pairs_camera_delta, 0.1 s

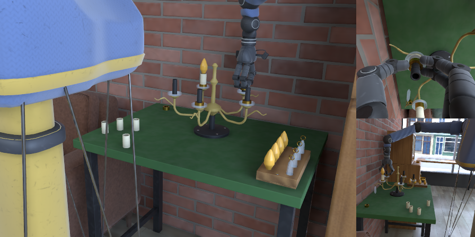R 283 -131 1506, -2 95 31, -54 25 -80, 23, tips 0 -26 159, 15 18 160, -15 22 160. Base. Camera 520, 2 -95 -32

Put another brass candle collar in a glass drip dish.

position x=+0 y=+9 z=+3 rotation rx=+0.3 ry=+0.0 rz=-0.1 grip=-15 thumb thumb_x=+0 thumb_y=+6 thumb_z=-2 index index_x=+0 index_y=-3 index_z=-1 middle middle_x=+0 middle_y=-7 middle_z=-3 | base forward=+0 left=+0 turn_left=+0.0
